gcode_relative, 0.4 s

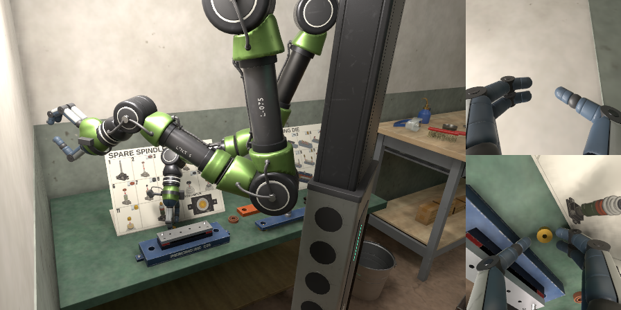R 433 26 818, 0 0 -100, 50 -87 0, 39, tips 0 -29 145, 12 28 147, -12 28 147. L 511 356 1235, 96 29 4, 4 1 -100, 32, tips 0 25 129, 12 -24 131, -12 -24 131. Base. Camera -243 798 1489, 46 -81 -37, -86 -51 4

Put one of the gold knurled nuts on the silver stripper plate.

T1 G91 G1 X0.5 Y-0.7 Z-11.8 A0.0 B0.0 C0.0 S39.8
T2 G91 G1 X0.0 Y0.0 Z0.0 A0.0 B0.0 C0.0 S31.9
